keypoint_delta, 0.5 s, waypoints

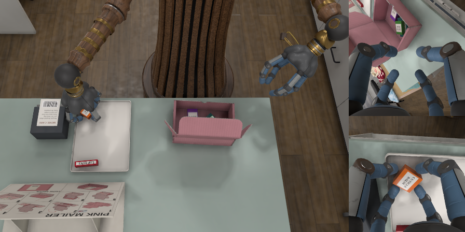R -311 1179 526, 0 100 1, 76 0 -65, 55, tips 0 -38 179, 37 0 179, 0 37 179, -37 0 178. L 391 1005 562, -60 71 -38, 5 50 87, 60, tips 0 40 179, 40 0 179, 0 -40 179, -40 0 179. Base. Camera 2040, 3 92 40, 100 -4 0

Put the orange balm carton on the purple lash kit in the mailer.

R501501500505500495493500505t500504500i496500500m500496500r504500500 L501500501500499495500503503t500501500i501501499m499500500r500500501 B500500500
